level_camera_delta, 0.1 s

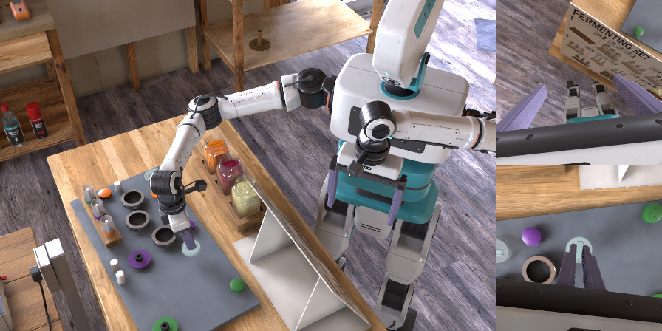R -174 1309 1057, 17 98 5, 28 0 -96, 11. L 246 1000 901, 0 100 0, -91 0 41, 128. Base. Camera 1374, -1 69 72, 100 1 0

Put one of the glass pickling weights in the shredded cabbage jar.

R508489509500504500489 L500500500
